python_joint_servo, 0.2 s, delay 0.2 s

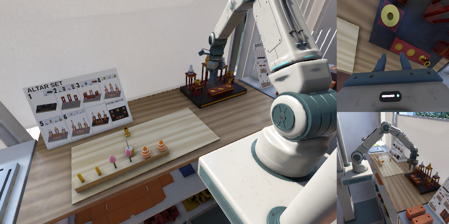R joints 15 42 -2 93 2 45 -48, 596 -154 147, 0 0 -100, 51 -86 1, 38. Torso joints 518. Base. Camera -99 413 587, 74 -30 -60, -41 -91 -6
arm.servo_j([0.255, 0.725, -0.034, 1.620, 0.028, 0.792, -0.835])
arm.gripper.move(0.038)
torso.move(0.518)
base.move(0.000, 0.000, 0.000)

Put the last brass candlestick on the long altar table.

arm.servo_j([0.023, 0.682, -0.088, 1.744, 0.085, 0.715, -0.551])
arm.gripper.move(0.041)
